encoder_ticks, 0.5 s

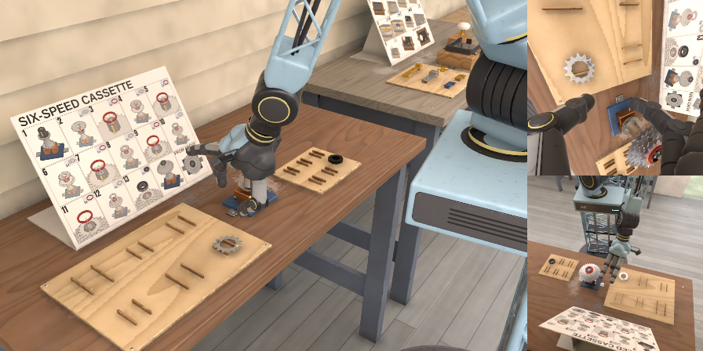R joints -64 32 -37 138 13 -3 42, 541 190 106, 43 -11 -89, 83 -33 44, 55, tips 0 -44 176, 30 123 158, 0 34 177, -30 120 162. Torso joints 549. Camera 19 995 693, 42 -76 -50, -87 -49 0
1315,2416,1623,3623,2199,2010,2529,55,0,-44,176,30,123,158,0,34,177,-30,120,162,549

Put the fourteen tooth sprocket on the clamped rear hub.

1478,2422,1788,3558,2169,2110,2494,61,0,-44,176,30,124,157,0,41,178,-30,125,157,549
